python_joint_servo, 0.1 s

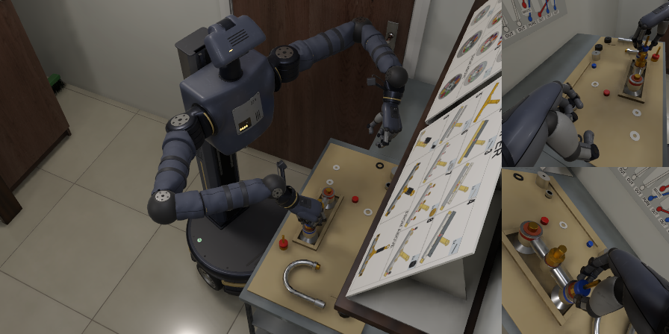R joints 105 50 -104 117 80 -50 30, 507 -113 99, 0 0 -100, 74 67 0, 21, tips 15 28 124, 25 63 125, 6 64 126, -10 41 57, -22 41 52. L joints 88 80 -81 113 117 -56 8, 457 252 140, -23 -44 -87, -88 47 0, 25, tips 16 -19 106, 16 -75 108, 6 -43 74, -10 -40 66, -21 -39 59. Torso joints 619. Base. Camera 1143 -833 1556, -49 40 -77, 69 72 -7
right.servo_j([1.835, 0.876, -1.810, 2.037, 1.397, -0.877, 0.524])
right.gripper.move(0.021)
right.move_thumb(0.015, 0.028, 0.124)
right.move_index(0.025, 0.063, 0.125)
right.move_middle(0.006, 0.064, 0.126)
right.move_ring(-0.010, 0.041, 0.057)
right.move_little(-0.022, 0.041, 0.052)
left.servo_j([1.527, 1.402, -1.419, 1.967, 2.043, -0.980, 0.140])
left.gripper.move(0.025)
left.move_thumb(0.016, -0.019, 0.106)
left.move_index(0.016, -0.075, 0.108)
left.move_middle(0.006, -0.043, 0.074)
left.move_ring(-0.010, -0.040, 0.066)
left.move_little(-0.021, -0.039, 0.059)
torso.move(0.619)
base.move(0.000, 0.000, 0.000)

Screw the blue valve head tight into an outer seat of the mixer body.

right.servo_j([1.862, 0.819, -1.829, 2.111, 1.161, -1.060, 1.073])
right.gripper.move(0.007)
right.move_thumb(0.018, 0.045, 0.119)
right.move_index(0.022, 0.053, 0.122)
right.move_middle(0.006, 0.054, 0.122)
right.move_ring(-0.011, 0.042, 0.057)
right.move_little(-0.022, 0.042, 0.051)
left.servo_j([1.526, 1.402, -1.420, 1.969, 2.041, -0.978, 0.141])
